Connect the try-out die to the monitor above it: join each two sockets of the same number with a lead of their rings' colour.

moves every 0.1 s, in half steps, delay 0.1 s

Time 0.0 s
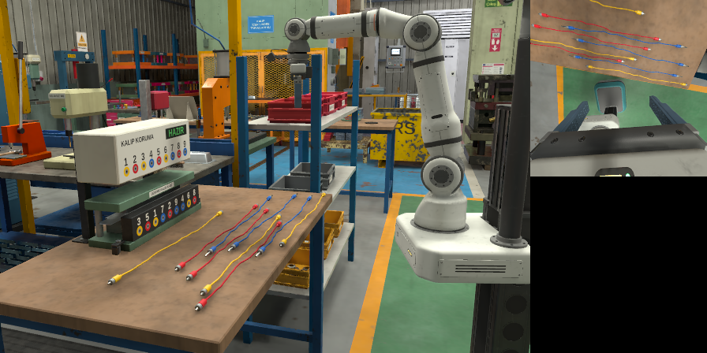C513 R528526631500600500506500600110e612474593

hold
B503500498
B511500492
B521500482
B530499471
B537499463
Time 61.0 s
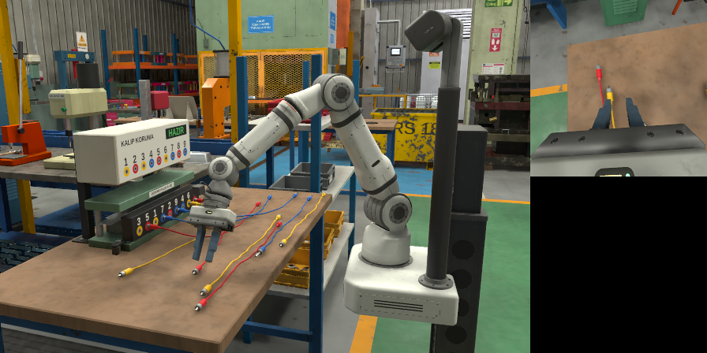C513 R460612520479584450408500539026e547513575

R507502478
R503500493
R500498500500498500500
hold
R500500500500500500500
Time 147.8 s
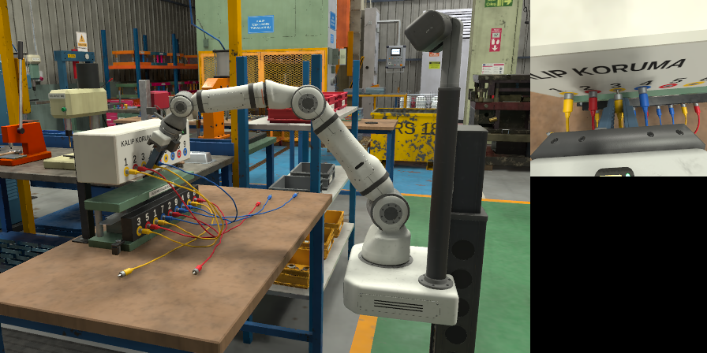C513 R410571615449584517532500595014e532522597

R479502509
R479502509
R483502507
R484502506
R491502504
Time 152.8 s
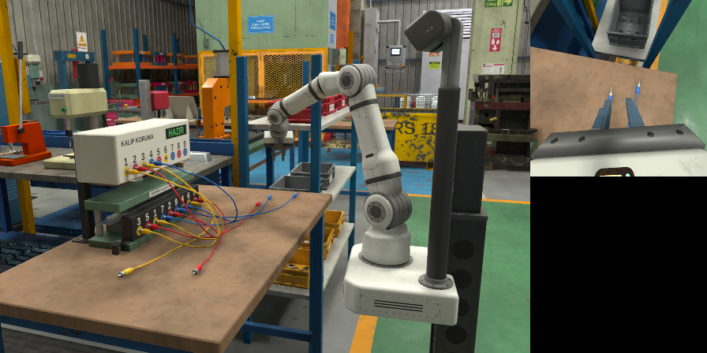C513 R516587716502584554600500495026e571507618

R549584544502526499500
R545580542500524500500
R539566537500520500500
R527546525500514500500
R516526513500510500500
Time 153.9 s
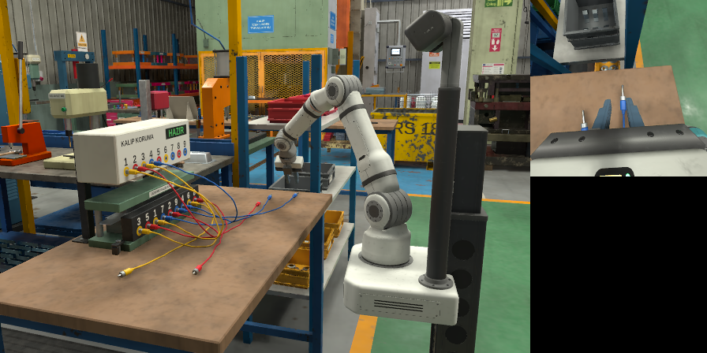C513 R530613730517584552595500469026e564515634

R509528503500504500500
R512544504500506500500
R511550502500506500500
R508546502500504500500
R506536501500502500500
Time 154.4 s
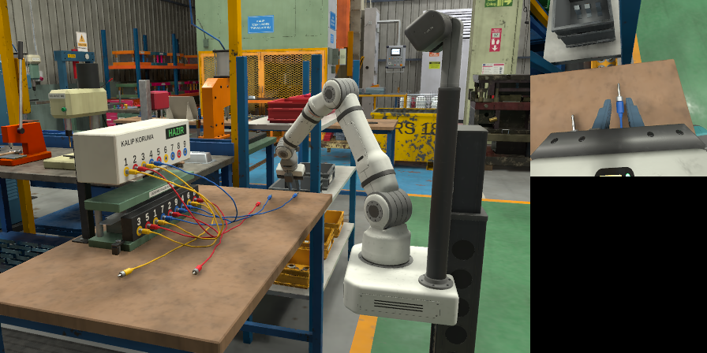C513 R532622731519584551594500465026e562517638

R503528501
R500522500
R500512500
hold
hold
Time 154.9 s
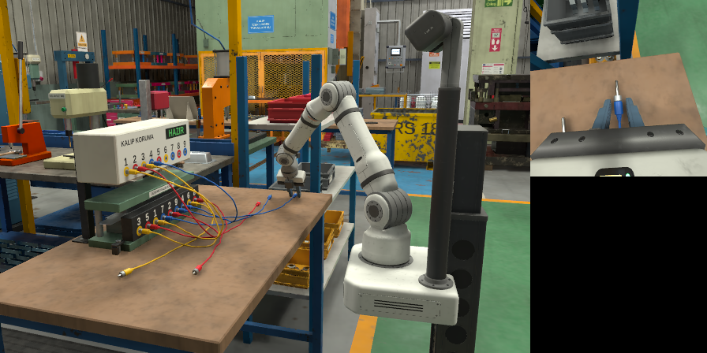C513 R533627731519584551593500464026e561520641

R500504500500500500474
hold
hold
hold
hold
hold
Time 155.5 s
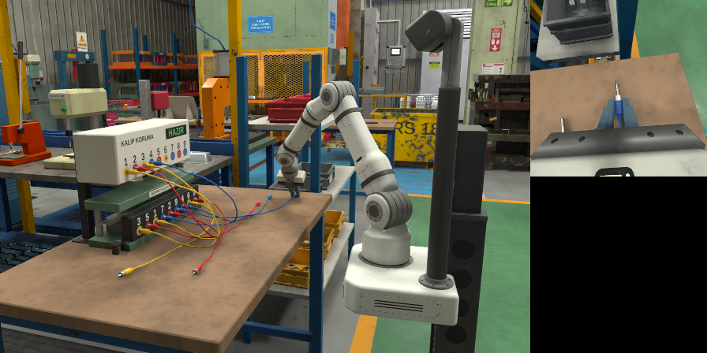C513 R533627731520584551593500464014e561520641

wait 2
R494484499
R491462497
R483436489500494500500
R474422483500488500500
R463416477500478500500
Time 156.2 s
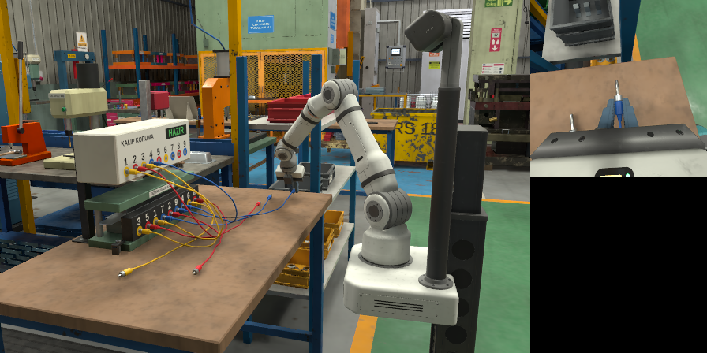C513 R531620730518584551594500466014e562517637

R452418472500468500500
R446420469500462500500
R443420468500462500500
R444420467500462500500
R446422466498462501500
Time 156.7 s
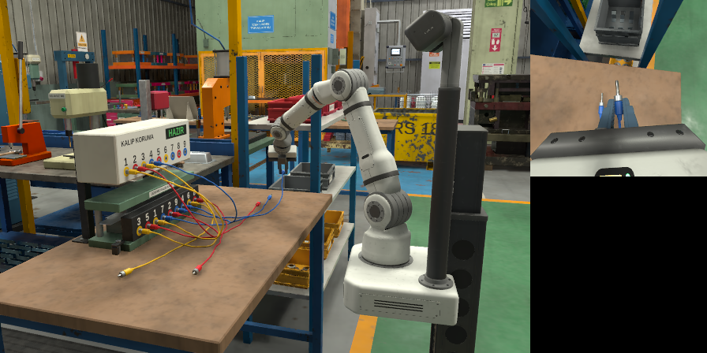C513 R520600723505584554600500490014e568510624

R444422467498462501500
R443422466500462500500
R442426464500462500500
R441432462500462500500
R438440462500462500500
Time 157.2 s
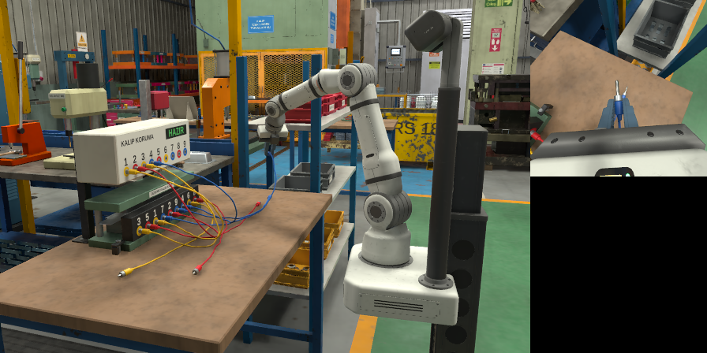C513 R503577713485584552596500528014e572506615

R435448457500462500500
R431458455500462500500
R428466454498462501500
R425476449498462501500
R423484446501462502500
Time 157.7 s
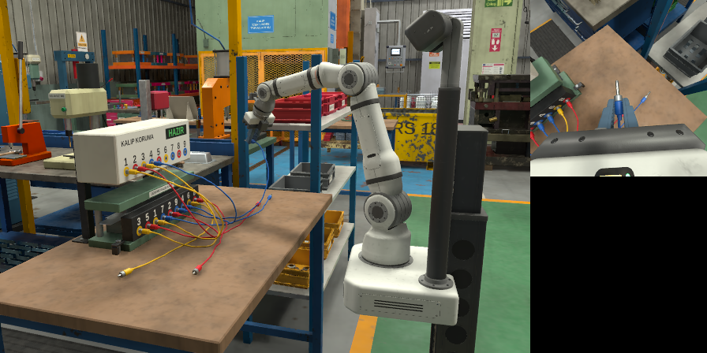C513 R485564701468584543580500560014e571506612

R419492444501462502500
R416500443498462501500
R416504443498462501500
R415506441500462500500
R416508443500462500500
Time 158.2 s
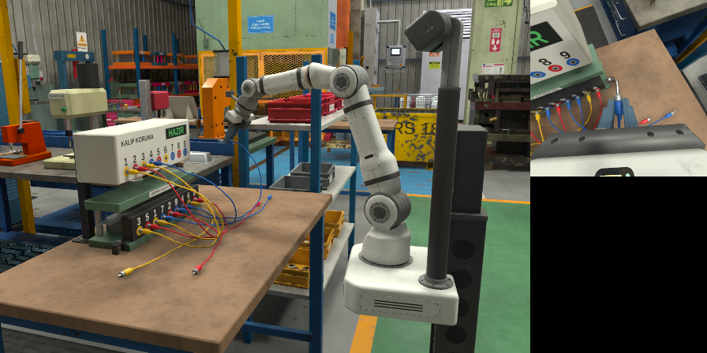C513 R463563686454584529554500584014e564508613

R419514451500466500500
R433528472499478503500
R450540493499490503500
R463532506
R471518507
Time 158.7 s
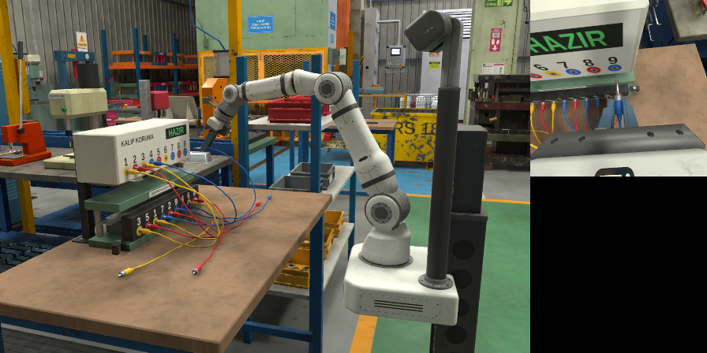C513 R444569677448584518532500595014e553513617

R483506504500500500500
R495502503
hold
hold
hold
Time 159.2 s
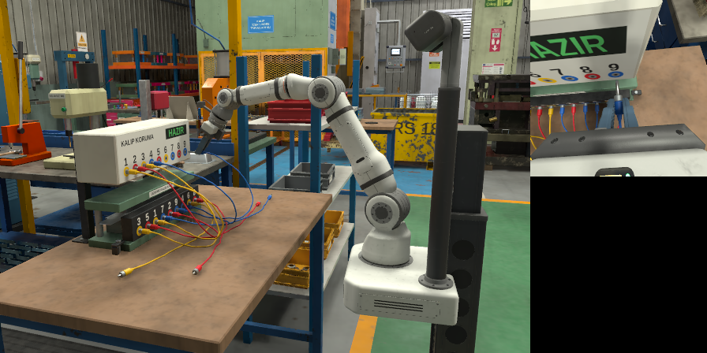C513 R440571678448584517532500595014e549515619

R491498501
R483496504
R479500504
R482500505
R483498507
R483498507
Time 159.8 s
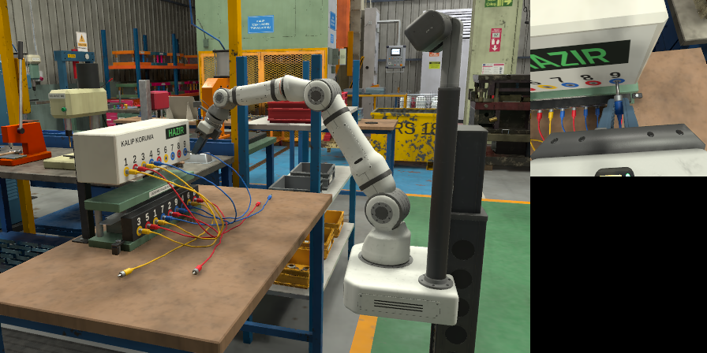C513 R436571679449584517532500595014e545518620

R481498508
R481498508
R477498508
R477498508
R472498509
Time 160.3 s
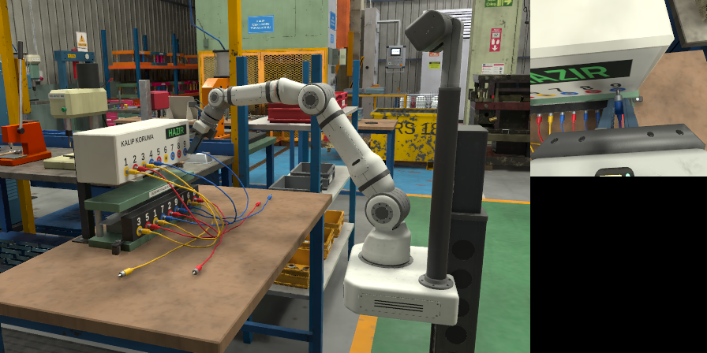C513 R432571680450585517532500595014e541521623

R467500512
hold
hold
R481498508
R498498501
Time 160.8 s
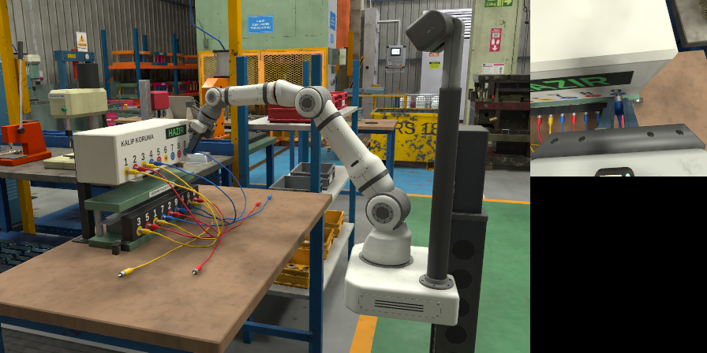C513 R430571681450585516532501595014e538523624

R504498499
R508498497
hold
hold
hold
